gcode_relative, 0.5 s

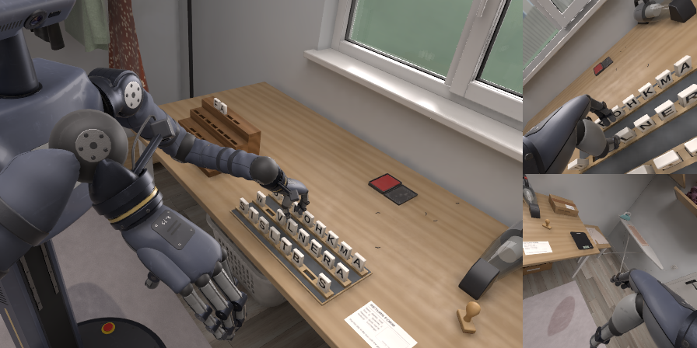R 513 -203 1225, 0 0 -100, 100 0 0, 96, tips 15 -12 123, 21 106 124, 4 106 125, -13 107 122, -28 104 102. L 485 440 855, 3 7 -100, -53 -85 -8, 25, tips 15 -27 124, 24 -67 126, 6 -67 125, -10 -40 66, -21 -39 60. Base. Camera 680 -490 1646, -26 78 -58, 93 36 8

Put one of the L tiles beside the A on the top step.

T2 G91 G1 X0.7 Y-2.2 Z-8.4 A0.0 B0.0 C0.0 S24.9
